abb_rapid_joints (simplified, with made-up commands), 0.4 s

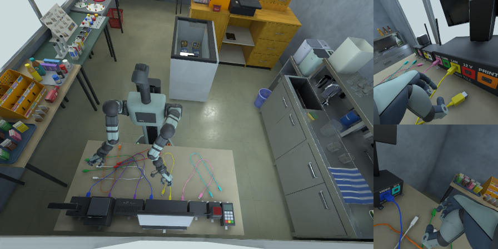R joints 146 -11 2 130 33 1 103, 457 -312 134, 42 0 -91, -1 -100 0, 22, tips 14 16 90, 13 64 91, 5 37 62, -8 34 56. L joints 122 -6 26 105 56 11 94, 554 175 60, 46 -14 -88, -29 -96 0, 12, tips 14 -22 90, 14 -56 92, 5 -37 62, -8 -34 55. Torso joints 689. Base. Camera 865 174 1336, -55 10 -83, 1 99 12
T_ROB_R: MoveAbsJ [146.5,-10.7,2.4,129.6,32.8,0.5,103.4], v10, fine, tool0;
T_ROB_R: g_MoveTo 22.0;
T_ROB_R: Set_thumb [13.5,15.7,90.5];
T_ROB_R: Set_index [13.4,63.6,91.2];
T_ROB_R: Set_middle [5.3,36.9,62.1];
T_ROB_R: Set_ring [-8.2,33.7,55.7];
T_ROB_L: MoveAbsJ [122.3,-6.5,26.1,104.9,55.6,10.7,94.1], v10, fine, tool0;
T_ROB_L: g_MoveTo 11.9;
T_ROB_L: Set_thumb [14.2,-22.0,90.5];
T_ROB_L: Set_index [14.4,-56.2,91.9];
T_ROB_L: Set_middle [5.2,-36.6,62.2];
T_ROB_L: Set_ring [-8.3,-33.8,55.3];
Set_torso [689.1];
Set_base [0.0,0.0,0.0];

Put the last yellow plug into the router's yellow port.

T_ROB_R: MoveAbsJ [146.6,-10.7,2.5,129.8,32.8,0.6,103.5], v10, fine, tool0;
T_ROB_R: g_MoveTo 22.3;
T_ROB_R: Set_thumb [12.8,15.2,90.4];
T_ROB_R: Set_index [13.2,63.6,91.2];
T_ROB_R: Set_middle [5.3,36.9,62.2];
T_ROB_R: Set_ring [-8.2,33.7,55.8];
T_ROB_L: MoveAbsJ [113.2,-9.8,23.8,96.2,54.7,12.8,94.2], v150, fine, tool0;
T_ROB_L: g_MoveTo 11.8;
T_ROB_L: Set_thumb [14.2,-21.7,90.5];
T_ROB_L: Set_index [13.9,-56.3,92.1];
T_ROB_L: Set_middle [5.2,-36.7,61.7];
T_ROB_L: Set_ring [-8.2,-33.0,55.6];
Set_base [0.0,0.2,0.0];
